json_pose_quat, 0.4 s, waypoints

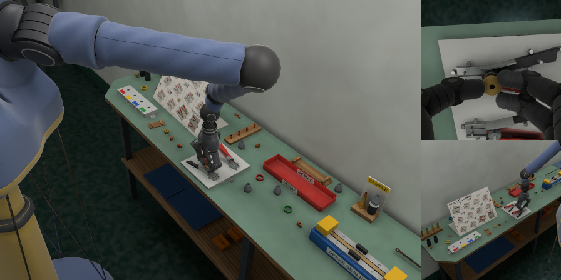R 391 -627 54, 0 0 -100, 72 69 0, 13, tips 0 -19 158, 15 16 160, -15 17 160. Base. Camera -801 -862 1163, 77 15 -63, 21 -98 2
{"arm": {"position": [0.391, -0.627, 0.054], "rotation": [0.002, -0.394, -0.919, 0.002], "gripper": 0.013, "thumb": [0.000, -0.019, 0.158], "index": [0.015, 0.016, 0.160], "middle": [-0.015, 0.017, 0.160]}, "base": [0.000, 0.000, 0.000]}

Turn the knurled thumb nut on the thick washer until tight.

{"arm": {"position": [0.390, -0.627, 0.054], "rotation": [0.003, -0.714, -0.700, 0.001], "gripper": 0.000, "thumb": [0.000, -0.013, 0.155], "index": [0.015, 0.013, 0.159], "middle": [-0.015, 0.012, 0.158]}, "base": [0.000, 0.000, -0.001]}
